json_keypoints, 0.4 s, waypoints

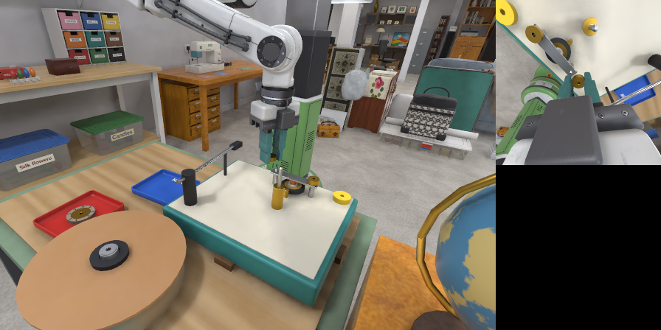R 541 316 949, 0 0 -100, 95 -31 0, 24. Base. Camera 981 618 1208, -67 -57 -47, -66 75 4
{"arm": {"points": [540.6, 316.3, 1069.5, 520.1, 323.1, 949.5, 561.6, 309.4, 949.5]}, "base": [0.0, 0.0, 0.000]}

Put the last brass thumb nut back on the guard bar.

{"arm": {"points": [526.9, 323.6, 1062.0, 517.0, 321.7, 942.0, 537.0, 325.6, 942.1]}}
